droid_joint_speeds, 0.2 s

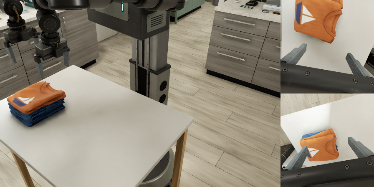R joints 107 39 -116 126 -66 3 78, 428 -241 216, 0 7 -100, -99 -13 -1, 110. L joints 101 -1 -104 110 -66 1 119, 404 -44 217, 2 -15 -99, -99 -13 0, 110. Torso joints 854. Base. Camera 775 799 702, -58 -57 -58, -70 72 0

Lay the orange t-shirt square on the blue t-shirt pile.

[0.01, 0.05, -0.01, 0.08, 0.00, -0.02, 0.02, 0.00, 0.00, -0.02, 0.01, 0.09, -0.04, -0.03, 0.10, 0.00, 0.000, 0.000, 0.000, 0.00]
